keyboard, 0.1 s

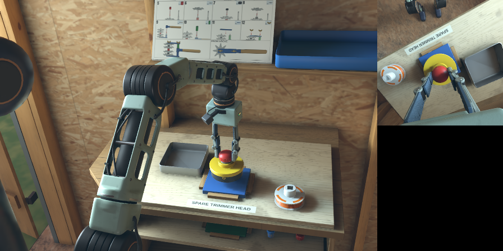R 58 796 1119, 0 100 0, -90 0 44, 45. Camera 940, -4 52 85, 100 8 0

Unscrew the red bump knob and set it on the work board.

> q12 x10
